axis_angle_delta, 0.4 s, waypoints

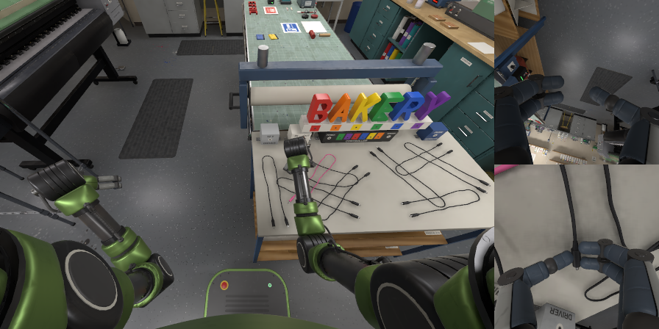R 600 -213 11, 4 4 -100, -75 67 0, 6, tips 0 -13 128, 12 11 130, -12 11 130. L 425 483 164, 48 -11 -87, -11 98 -19, 31, tips 0 25 130, 12 -24 131, -12 -24 131. Base. Head 0 55. Camera 105 1 750, 57 0 -82, 0 -100 0

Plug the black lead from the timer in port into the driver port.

right position: 0.3 0.5 3.5; rotation: 0.13 0.17 -0.98 3.3; gripper: 0.0; thumb: 0.0 0.3 -0.2; index: 0.0 -0.3 -0.1; middle: 0.0 -0.3 -0.1
left position: 0.0 0.0 0.0; gripper: 3.2; thumb: 0.0 0.0 0.0; index: 0.0 0.0 0.0; middle: 0.0 0.0 0.0
